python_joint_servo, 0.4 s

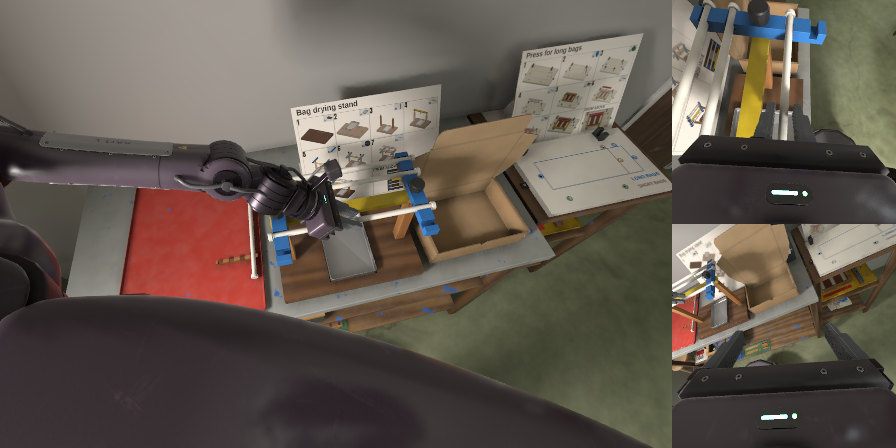R joints 70 132 -88 110 -33 44 -105, 320 -525 404, 65 42 -64, 33 -91 -26, 110. L joints 73 64 -105 121 -21 -10 -111, 439 81 254, 35 -61 -71, -87 -49 0, 23. Torso joints 911. Base. Head 17 60. Camera 117 18 805, 47 15 -87, 30 -96 0
right.servo_j([1.227, 2.300, -1.542, 1.918, -0.581, 0.774, -1.829])
right.gripper.move(0.110)
left.servo_j([1.275, 1.123, -1.840, 2.112, -0.367, -0.182, -1.930])
left.gripper.move(0.023)
torso.move(0.911)
base.move(0.000, 0.000, 0.000)
head.move(0.301, 1.050)

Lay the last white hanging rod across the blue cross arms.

left.servo_j([1.279, 1.131, -1.837, 2.119, -0.372, -0.179, -1.929])
left.gripper.move(0.028)
head.move(0.300, 1.050)
